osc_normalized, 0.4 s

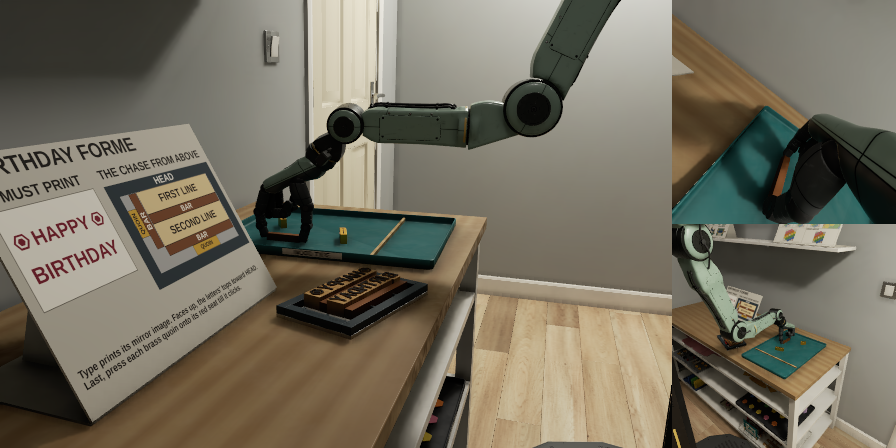R 671 212 24, 4 1 -100, 98 20 4, 45, tips 20 11 149, 20 99 150, 8 52 86, -13 48 76. Base. Camera -53 1205 349, 50 -83 -24, -86 -51 0

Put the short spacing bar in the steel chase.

[-0.024, 0.015, 0.194, 0.000, 0.000, 0.000, 0.48, -0.001, 0.008, -0.005, -0.001, -0.011, -0.006, 0.000, 0.003, -0.038, 0.000, 0.004, -0.028, 0.000, 0.000, 0.000]
